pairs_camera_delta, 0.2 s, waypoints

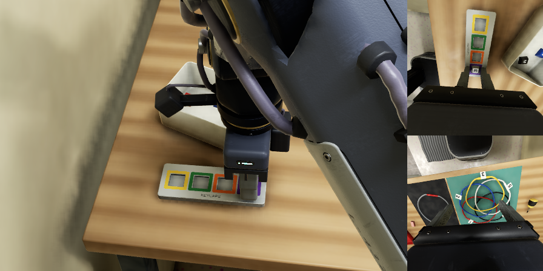R 474 -33 509, 6 65 76, -98 -12 18, 110. L 58 55 726, 6 65 76, 13 -76 63, 25. Camera 1393, -6 -65 -76

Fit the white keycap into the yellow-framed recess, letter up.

R: position x=+0 y=+1 z=+0 rotation rx=+0.1 ry=+0.0 rz=+0.0 | L: position x=+0 y=+1 z=+1 rotation rx=-0.1 ry=-0.7 rz=-0.3
